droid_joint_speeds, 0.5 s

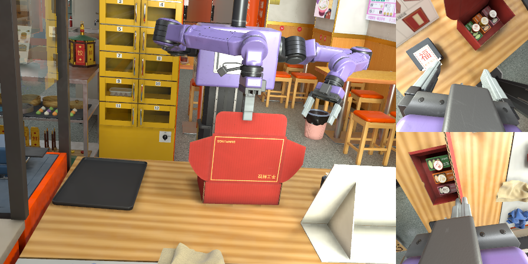R joints 103 16 80 70 -48 -103 -5, 596 -53 304, 9 0 -100, 100 0 9, 2. L joints 125 94 53 135 -67 -70 9, 416 250 261, 31 -41 -86, -78 -63 2, 94. Torso joints 816. Base. Camera 1774 -346 650, -94 12 -32, 10 99 8

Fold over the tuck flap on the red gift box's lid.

[0.10, 0.34, -0.20, 1.03, -1.26, 0.47, 0.75, 1.00, 0.00, 0.00, 0.00, 0.00, 0.00, 0.00, 0.01, 0.00, -0.001, 0.000, 0.000, 0.000]
